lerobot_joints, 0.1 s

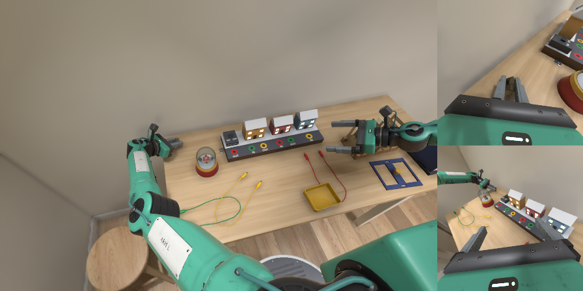R joints 90 67 -128 128 -32 -16 -75, 502 -177 218, 57 70 -44, 77 -63 0, 110. L joints 48 29 -42 26 -62 63 -101, 769 357 26, 43 -74 -51, -86 -50 0, 19. Torso joints 751. Base. Camera 135 318 817, 58 -14 -81, -25 -97 -1
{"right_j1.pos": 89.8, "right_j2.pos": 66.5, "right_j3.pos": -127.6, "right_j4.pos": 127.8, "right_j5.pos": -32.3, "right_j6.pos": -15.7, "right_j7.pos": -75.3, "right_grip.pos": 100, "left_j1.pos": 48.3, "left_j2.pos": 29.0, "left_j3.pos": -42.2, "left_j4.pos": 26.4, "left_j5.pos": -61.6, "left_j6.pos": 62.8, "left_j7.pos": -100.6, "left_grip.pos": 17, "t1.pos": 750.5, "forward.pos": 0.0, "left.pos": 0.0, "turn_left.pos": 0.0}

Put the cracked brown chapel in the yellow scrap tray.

{"right_j1.pos": 89.8, "right_j2.pos": 66.6, "right_j3.pos": -127.7, "right_j4.pos": 127.9, "right_j5.pos": -32.3, "right_j6.pos": -15.7, "right_j7.pos": -75.3, "right_grip.pos": 100, "left_j1.pos": 46.6, "left_j2.pos": 33.7, "left_j3.pos": -43.1, "left_j4.pos": 37.5, "left_j5.pos": -62.4, "left_j6.pos": 60.6, "left_j7.pos": -93.2, "left_grip.pos": 10, "t1.pos": 750.5, "forward.pos": 0.1, "left.pos": 0.0, "turn_left.pos": 0.0}
